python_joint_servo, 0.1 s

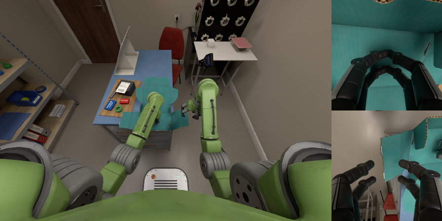R joints -3 -25 73 75 75 -157 -11, 462 -146 978, 11 12 -99, 6 99 13, 45, tips 19 -31 146, 18 31 147, -18 31 147, -18 -31 146. L joints -20 -17 69 47 37 -128 -24, 469 94 856, 0 15 -99, -4 99 15, 0, tips 18 6 147, 18 -3 145, -18 -5 145, -18 4 146. Torso joints 741. Base. Head 0 57. Camera 101 0 1574, 54 0 -84, 0 -100 0
right.servo_j([-0.058, -0.436, 1.271, 1.317, 1.313, -2.737, -0.195])
right.gripper.move(0.045)
right.move_thumb(0.019, -0.031, 0.146)
right.move_index(0.018, 0.031, 0.147)
right.move_middle(-0.018, 0.031, 0.147)
right.move_ring(-0.018, -0.031, 0.146)
left.servo_j([-0.347, -0.297, 1.209, 0.821, 0.653, -2.233, -0.413])
left.gripper.move(0.000)
left.move_thumb(0.018, 0.006, 0.147)
left.move_index(0.018, -0.003, 0.145)
left.move_middle(-0.018, -0.005, 0.145)
left.move_ring(-0.018, 0.004, 0.146)
torso.move(0.741)
base.move(0.000, 0.000, 0.000)
head.move(0.002, 0.998)

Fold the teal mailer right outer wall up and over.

right.servo_j([-0.057, -0.436, 1.271, 1.317, 1.313, -2.738, -0.196])
right.move_thumb(0.019, -0.030, 0.146)
right.move_index(0.018, 0.030, 0.147)
right.move_middle(-0.018, 0.030, 0.147)
right.move_ring(-0.018, -0.030, 0.146)
left.servo_j([-0.388, -0.280, 1.205, 0.796, 0.658, -2.220, -0.359])
left.move_thumb(0.018, -0.028, 0.123)
left.move_index(0.018, 0.038, 0.111)
left.move_middle(-0.018, 0.035, 0.113)
left.move_ring(-0.018, -0.038, 0.110)
